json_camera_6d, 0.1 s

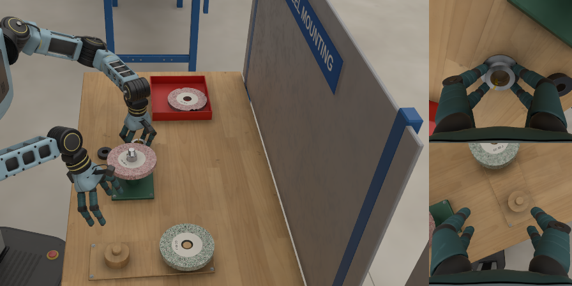R -291 167 1399, 35 78 51, -26 61 -75, 98, tips 19 -57 131, 19 57 131, -19 57 131, -19 -57 131. L -260 0 1792, -8 76 65, -82 32 -48, 38, tips 19 26 131, 19 -28 131, -19 -27 131, -19 26 131. Base. Camera 1199, 8 -76 -65
{"right": {"position": [-0.291, 0.167, 1.399], "rotation": [0.900, -0.123, -0.418, -0.264, 0.608, -0.749], "gripper": 0.098, "thumb": [0.019, -0.057, 0.131], "index": [0.019, 0.057, 0.131], "middle": [-0.019, 0.057, 0.131], "ring": [-0.019, -0.057, 0.131]}, "left": {"position": [-0.260, 0.000, 1.792], "rotation": [0.570, 0.564, -0.597, -0.818, 0.323, -0.476], "gripper": 0.038, "thumb": [0.019, 0.026, 0.131], "index": [0.019, -0.028, 0.131], "middle": [-0.019, -0.027, 0.131], "ring": [-0.019, 0.026, 0.131]}, "base": [0.000, 0.000, 0.000]}

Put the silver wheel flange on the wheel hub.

{"right": {"position": [-0.291, 0.167, 1.399], "rotation": [0.900, -0.123, -0.418, -0.264, 0.608, -0.749], "gripper": 0.098, "thumb": [0.019, -0.057, 0.131], "index": [0.019, 0.058, 0.131], "middle": [-0.019, 0.057, 0.131], "ring": [-0.019, -0.057, 0.131]}, "left": {"position": [-0.261, 0.000, 1.791], "rotation": [0.570, 0.565, -0.597, -0.818, 0.323, -0.476], "gripper": 0.020, "thumb": [0.019, 0.015, 0.128], "index": [0.019, -0.010, 0.126], "middle": [-0.019, -0.009, 0.126], "ring": [-0.019, 0.009, 0.126]}, "base": [0.000, 0.000, 0.000]}
